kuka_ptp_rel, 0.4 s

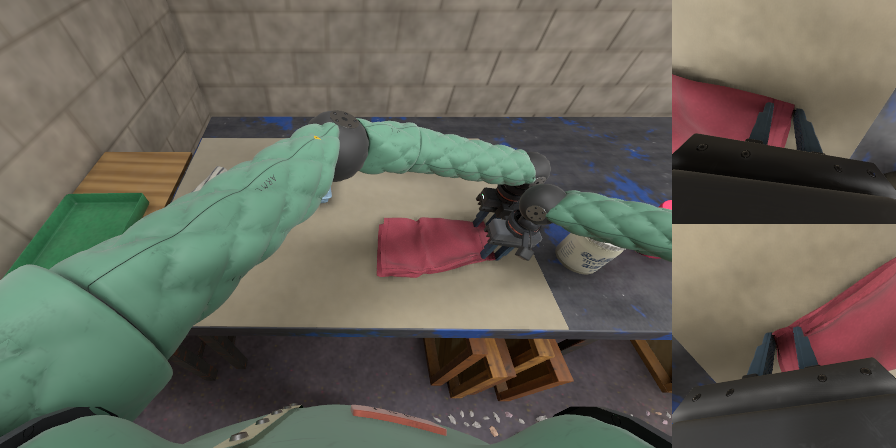R joints 51 76 -79 120 73 -66 49, 563 -427 839, 1 13 -99, 8 99 13, 27. L joints 78 -23 -109 56 87 -78 -104, 671 -439 839, 1 12 -99, -8 -99 -12, 29. Torso joints 769. Base. Head 0 52. Camera 136 -9 1522, 62 0 -79, 0 -100 -1

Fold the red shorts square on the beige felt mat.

R: PTP_REL {A1 -0.38, A2 0.15, A3 0.20, A4 -0.28, A5 1.97, A6 2.07, A7 -1.31}
R: GRIP(17.4)
L: PTP_REL {A1 -2.50, A2 0.07, A3 3.59, A4 -1.00, A5 -4.67, A6 -5.15, A7 -0.68}
L: GRIP(16.8)
